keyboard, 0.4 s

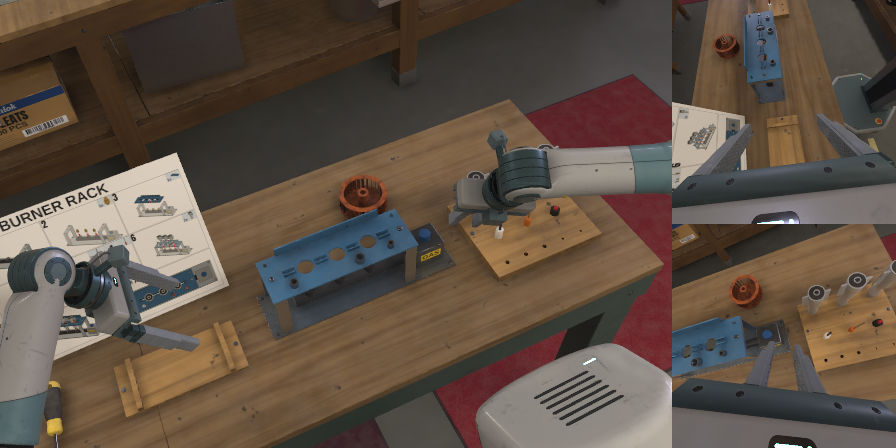R 183 999 788, -22 89 39, 97 22 4, 34. L -326 965 582, 51 83 23, 41 0 -91, 120. Base. Camera 1162, -5 78 62, 100 6 0

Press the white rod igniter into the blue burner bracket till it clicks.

R> d71 f54 w29 i10 q15 l5 L> d1
